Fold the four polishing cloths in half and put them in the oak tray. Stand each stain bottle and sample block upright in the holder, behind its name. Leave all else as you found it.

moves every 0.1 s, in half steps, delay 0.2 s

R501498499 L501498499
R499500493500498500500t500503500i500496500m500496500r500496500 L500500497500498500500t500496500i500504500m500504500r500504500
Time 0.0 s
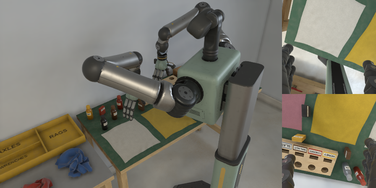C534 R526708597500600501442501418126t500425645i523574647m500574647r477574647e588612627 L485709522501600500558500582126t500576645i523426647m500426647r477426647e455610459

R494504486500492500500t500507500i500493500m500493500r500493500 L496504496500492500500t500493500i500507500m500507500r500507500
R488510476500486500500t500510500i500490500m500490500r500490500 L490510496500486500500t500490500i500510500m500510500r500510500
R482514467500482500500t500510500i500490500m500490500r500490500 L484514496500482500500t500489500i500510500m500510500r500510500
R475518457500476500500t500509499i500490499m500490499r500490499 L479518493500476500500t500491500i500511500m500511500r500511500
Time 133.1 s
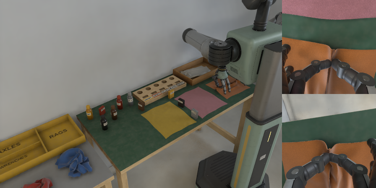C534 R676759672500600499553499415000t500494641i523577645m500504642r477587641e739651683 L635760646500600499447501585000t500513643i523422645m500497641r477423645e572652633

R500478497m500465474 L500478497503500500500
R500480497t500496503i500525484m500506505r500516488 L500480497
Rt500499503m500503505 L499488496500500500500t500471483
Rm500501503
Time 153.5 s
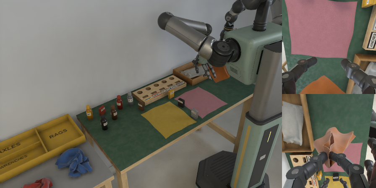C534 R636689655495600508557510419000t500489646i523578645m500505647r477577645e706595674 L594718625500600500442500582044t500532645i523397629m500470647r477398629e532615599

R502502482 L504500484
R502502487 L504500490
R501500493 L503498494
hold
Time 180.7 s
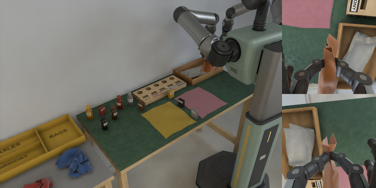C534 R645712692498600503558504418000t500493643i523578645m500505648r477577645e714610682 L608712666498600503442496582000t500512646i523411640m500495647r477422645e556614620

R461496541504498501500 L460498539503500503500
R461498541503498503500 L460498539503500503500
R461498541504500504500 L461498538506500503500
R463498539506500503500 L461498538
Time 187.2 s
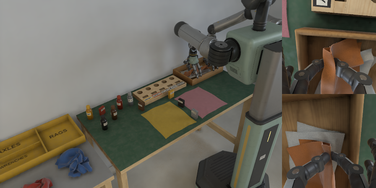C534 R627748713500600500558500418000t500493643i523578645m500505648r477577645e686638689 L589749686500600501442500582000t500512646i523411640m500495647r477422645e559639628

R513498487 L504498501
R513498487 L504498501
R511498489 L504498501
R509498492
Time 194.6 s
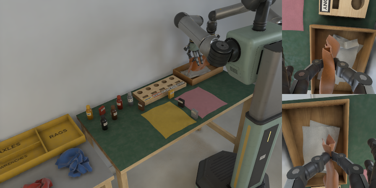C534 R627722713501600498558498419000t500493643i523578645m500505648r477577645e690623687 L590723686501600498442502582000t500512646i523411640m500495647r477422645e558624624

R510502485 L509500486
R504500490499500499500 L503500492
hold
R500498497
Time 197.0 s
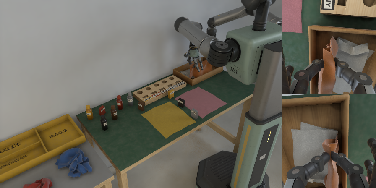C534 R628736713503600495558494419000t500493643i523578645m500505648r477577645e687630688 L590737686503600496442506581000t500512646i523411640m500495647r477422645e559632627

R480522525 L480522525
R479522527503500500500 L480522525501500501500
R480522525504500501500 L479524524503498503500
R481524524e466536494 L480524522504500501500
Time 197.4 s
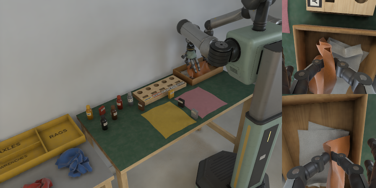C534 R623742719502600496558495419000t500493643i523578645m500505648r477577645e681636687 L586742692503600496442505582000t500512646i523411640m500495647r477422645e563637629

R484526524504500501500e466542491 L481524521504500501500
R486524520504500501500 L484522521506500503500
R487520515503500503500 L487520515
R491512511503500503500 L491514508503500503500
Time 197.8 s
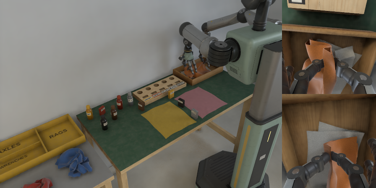C534 R619747725501600498558498419000t500493643i523578645m500505648r477577645e674642686 L582748698501600498442503581000t500512646i523411640m500495647r477422645e567642632

R496508504504500501500 L496508504e516524504
L497502500e511520503
R500498497
hold
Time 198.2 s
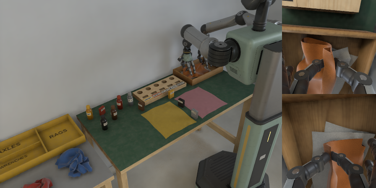C534 R617751727500600500558500419000t500493643i523578645m500505648r477577645e671646685 L580751701500600499442501582000t500512646i523411640m500495647r477422645e570646633

hold
hold
hold
hold
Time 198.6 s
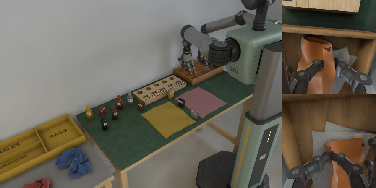C534 R617750727500600500558500419000t500493643i523578645m500505648r477577645e671646685 L580751701500600500442500581000t500512646i523411640m500495647r477422645e570647633

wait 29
R500498500501502501500 L497498500503500500500
R499498501 L496498504504502501500
R497498503503504503500 L493500510504504504500
R497498506506506506500 L491500514506506506500
R499500507507506507500 L490500515507504504500
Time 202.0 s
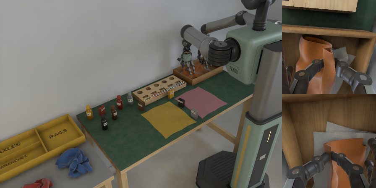C534 R617750728499600501557501418000t500493643i523578645m500505648r477577645e671646685 L579751702499600501443498582000t500512646i523411640m500495647r477422645e570647632

R497498506507504504500 L491498514507504504500
R497498503506504503500 L493498510507504504500e504516501
R497498500 L494498506e506518500
hold
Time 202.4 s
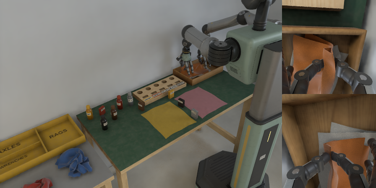C534 R616751730495600506554508416000t500493643i523578645m500505648r477577645e674646686 L577751706496600506446493584000t500512646i523411640m500495647r477422645e571648633

hold
hold
hold
hold
hold
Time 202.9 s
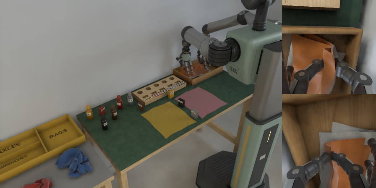C534 R616751730495600507553508416000t500493643i523578645m500505648r477577645e675646686 L576752707495600507446491584000t500512646i523411640m500495647r477422645e571649633

hold
hold
R500498497
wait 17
Rt500527482m500454460r500501500 Lt500467479m500545462r500499499
Rt500513492i500508496m500471478r500509496 Lt500481489i500495497m500528480r500491496
Rt500490500i500517491m500503495r500514492 Lt500505497i500494496m500496496r500481489
Rt500476502i500519488m500523498r500520487 Lt500519499i500489491m500476499r500482488
Rt500473503i500515489m500525499r500518487 Lt500522500m500473500r500484488
Rt500478502i500510492m500523501 Lt500518501i500491493r500490492
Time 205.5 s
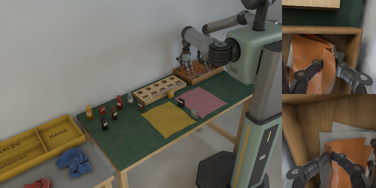C534 R616751731495600507553508416000t500493642i523586641m500507647r477585642e675646686 L576752707495600507446491584000t500512645i523408638m500495646r477414641e571649633

Rt500490500m500509500 Lt500508500m500490500
Rt500497500 Lm500498500
Rm500499500
Rt500501500
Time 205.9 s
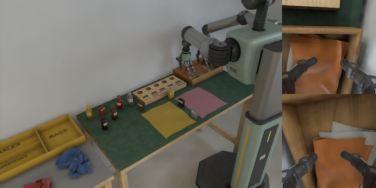C534 R616751731495600507553508416046t500468645i523602630m500531646r477602630e675646686 L576752707495600507446491584045t500532645i523398629m500469646r477398630e571649633

hold
hold
Li500498498
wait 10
L500498494
hold
hold
R504498499500498500500 L501498496
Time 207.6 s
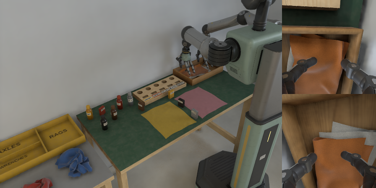C534 R616751731495600507553508416045t500468645i523602629m500530646r477602629e675646686 L576752707495600507446491584045t500532645i523399631m500470646r477398629e571649633

R507498501499494499500t500504500m500496500
R511500503499490499500t500505500
R516500504497488497500m500496500
R518500504496486496500t500505500m500496500
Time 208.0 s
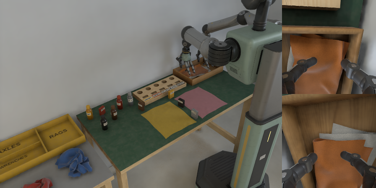C534 R617751731495600506556507417042t500469645i523602629m500528646r477602629e675646686 L577752707495600507446491584045t500532645i523399631m500470646r477398629e571649633

R520502506497484494500t500508498i500498502m500488497r500498502
R520504506497484494500t500501500i500501500m500500501r500501500e489518497
R520504506496484496500t500504499i500499500m500495499r500500501e489524494
R520504506497484497500t500499501i500500499m500504501r500500499e487518496
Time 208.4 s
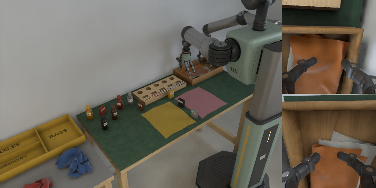C534 R620752733498600503565503424027t500476644i523602630m500520645r477602630e674646686 L577752707495600507446491584045t500532645i523399631m500470646r477398629e571649633

R517508503497488497500t500499501i500501499e483518491
R513520499497492497500i500504496m500503501r500501499e480532488
R506524497i500504496e482536490
R503518497i500504496
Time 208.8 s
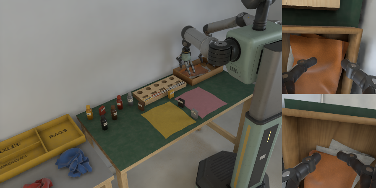C534 R624754734500600500572500431030t500475645i523599632m500523646r477602629e673649685 L577752707495600507446491584045t500532645i523399631m500470646r477398629e571649633

R501514496i500502498
hold
hold
hold
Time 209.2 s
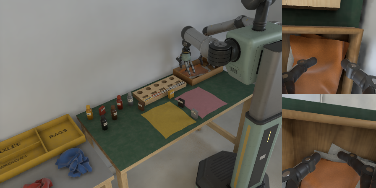C534 R624758735500600499573499432032t500475645i523599632m500524647r477603629e671654685 L577752707495600507446491584045t500532645i523399631m500470646r477398629e571649633

Ri500502498
R501498496
R501500496500498500500
R500504494i500505496
R500504494501498499500
R500504494501498499500i500504496
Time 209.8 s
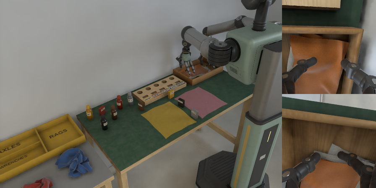C534 R624759735500600499574499432032t500475645i523597634m500524647r477603629e671654685 L577752707495600507446491584045t500532645i523399631m500470646r477398629e571649633

R500504494500498500500i500503497
R501502496500498500500i500503497
R501500496
hold
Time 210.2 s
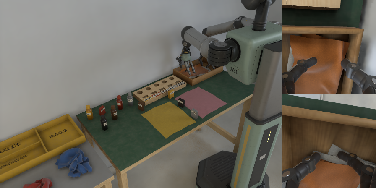C534 R624760734501600500575499433032t500475645i523599632m500524647r477603629e670655684 L577752707495600507446491584045t500532645i523399631m500470646r477398629e571649633

hold
Ri500504496
hold
R501500496
R501502496
R501502496
R501504496
hold
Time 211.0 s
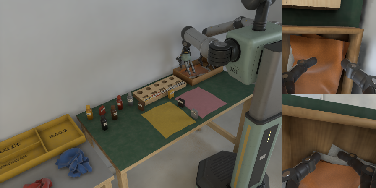C534 R624760734501600500575499434031t500475645i523600631m500524647r477603629e670656684 L577752707495600507446491584045t500532645i523399631m500470646r477398629e571649633

R501502496
Rt500499500m500499500
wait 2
R503502497500502500500t500503500i500503498m500497500
R503502497500508500500t500507500m500493500
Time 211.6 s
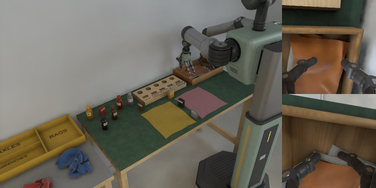C534 R624760734501600500575499434031t500475645i523600631m500524646r477603629e670656684 L577752707495600507446491584045t500532645i523399631m500470646r477398629e571649633

R504502499500514500500t500510500m500490500
R506502500500516500500t500505499m500492498
R506502500500516500500t500517493i500496504m500474488r500496504
R506502500500516500500t500528485i500494505m500460474r500494505
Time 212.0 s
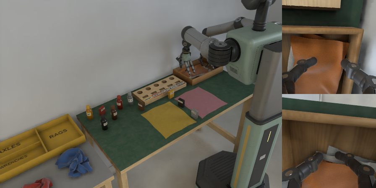C534 R624760735500600500570499428018t500482645i523602629m500517646r477603629e670656684 L577752707495600507446491584045t500532645i523399631m500470646r477398629e571649633

R504502501500518500500t500529484i500494505m500462473r500494505
R504498501500518500500i500494505m500471480r500494505
R504500499500516500500t500524486i500494505r500494505
R504500499501516499500t500523487i500493505m500471481r500493505
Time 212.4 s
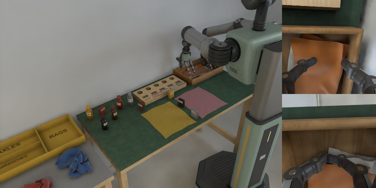C534 R625761736500600499560499420000t500491641i523597634m500502639r477597634e669658683 L577752707495600507446491584045t500532645i523399631m500470646r477398629e571649633

R504500499501516499500t500522488m500472482r500494504
R506502500500516500500t500521489m500473483
R506502500500514500500t500519490i500496502m500475485r500495503
Rt500516492i500495503m500478488r500495503
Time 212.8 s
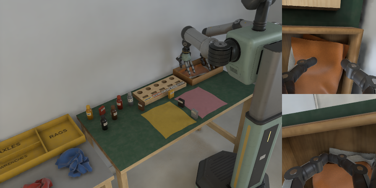C534 R625761737500600500550500413000t500492641i523589639m500503641r477590639e668660682 L576752707495600507446491584045t500532645i523399631m500470646r477398629e571649633

Rt500514493i500495503m500481490r500495503
Rt500512495i500495503m500483492r500496502
Rt500510496m500486494
Rt500509497i500498501m500488495r500497501
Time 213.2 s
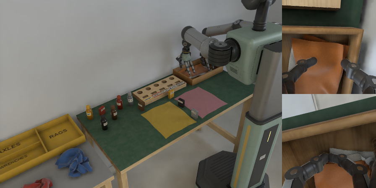C534 R625761738500600500546500411000t500492642i523585642m500503642r477585642e667660682 L576752707495600507446491584045t500532645i523399631m500470646r477398629e571649633

R504504496t500507498m500491497r500497502
Rt500504499m500494499r500496502
Rt500502500i500499500m500497500
Rt500501500m500499500r500499500
R504504496t500499500i500501499m500500501r500501499
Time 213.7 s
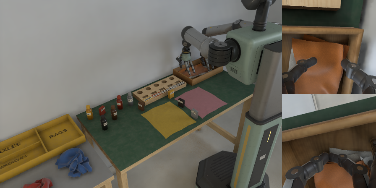C534 R625761738500600500546500411000t500492643i523582644m500505643r477582643e667660682 L577752707495600507446491584045t500532645i523399631m500470646r477398629e571649633

R504502496t500490502i500510494m500510502r500509495
R504496496t500478502i500518488m500522502r500514492
R503490494500498500500t500474502i500519487m500526502r500517489
R503486492t500476501i500513490m500523501r500513489
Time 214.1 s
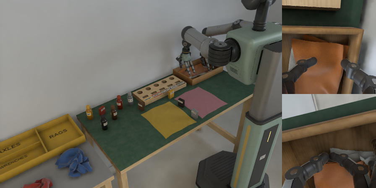C534 R625761738500600500546499411003t500489643i523586641m500509645r477586641e667660682 L577752707495600507446491584045t500532645i523399631m500470646r477398629e571649633

R503478492501496501500t500483500m500513500r500506495
R503474492503494503500t500494500m500504500r500504496
R503470492503494503500t500499500
R501470493504494501500t500502500r500504496
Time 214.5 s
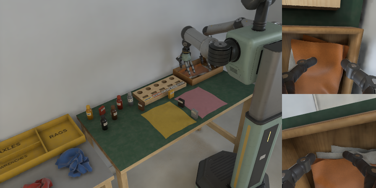C534 R625758737500600500548500412053t500464645i523602630m500534646r477598633e670657684 L577752707495600507446491584045t500532645i523399631m500470646r477398629e571649633

R501470493504492501500m500499500r500504496
R499472493503492503500r500504496
R499476493501494501500
R500480494501496501500
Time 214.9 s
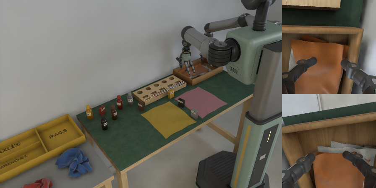C534 R625752736498600503553504415052t500464645i523602629m500534646r477598633e677651687 L577752707495600507446491584045t500532645i523399631m500470646r477398629e571649633

Rr500507494
R501496496
Rr500504496
Rr500501499
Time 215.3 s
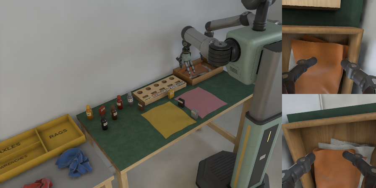C534 R625749736497600504555505417051t500465645i523602629m500533646r477600632e680649688 L577752707495600507446491584045t500532645i523399631m500470646r477398629e571649633

R500494494t500497500m500503500 L500494494t500504500m500496500
R499484490t500493500m500507500r500503497 L502486490t500507500m500493500
R499472484t500493500m500507500r500503497 L503472483t500510500m500490500
R497462477 L503460475
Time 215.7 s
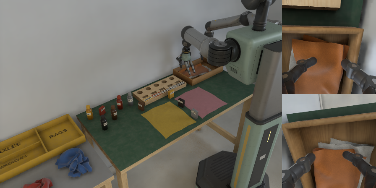C534 R625748736497600504555505417053t500464645i523602629m500535646r477601631e680648688 L577751707495600507446491584048t500533645i523399631m500468646r477398629e571649633

R495460463 L503456463
R492464446 L502458448
R489476426499498499500 L499468431499500499500
R487488409497498497500 L497484414497498497500
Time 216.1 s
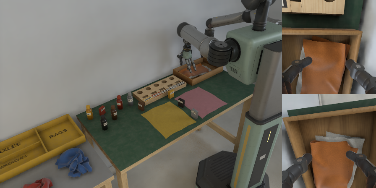C534 R624741730497600504555505416065t500458645i523602629m500540646r477601631e684644689 L578743701495600508446491584064t500541645i523399631m500460646r477398629e563642630

R485496399 L495496401496498496500
R487500398496500499500 L494500400494498497500
R487500398496498499500 L494500397494498497500
R485498399e486492497 L497500400496498496500
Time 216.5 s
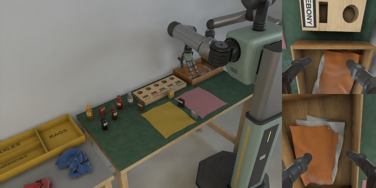C534 R622739711498600503556504417065t500458645i523602629m500540646r477601631e689641689 L577740682496600506445493584065t500542645i523399631m500460646r477398629e548636621

R488498399497498500500e477478494 L495500401496498496500
R488498397496498499500e476486496 L494500400494498497500
R488498399e472502494 L494498400494498497500
R490502401497498497500e470508493 L495500401494498497500e459498450
